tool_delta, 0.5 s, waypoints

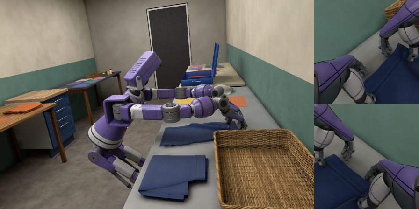R 410 584 1257, -3 99 12, 100 2 5, 55, tips 15 12 125, 21 82 125, 4 82 125, -13 83 121. L 436 582 1381, -7 99 -9, -89 -2 45, 56, tips 15 -12 124, 21 -82 125, 4 -83 125, -13 -82 122. Base. Camera 608, -3 28 96, 99 12 0

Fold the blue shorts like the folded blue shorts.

R500500508500500500501t500500500i500500500m500500500r500501500 L500500509t500500500i500499500m500500500r500499500 B500500500
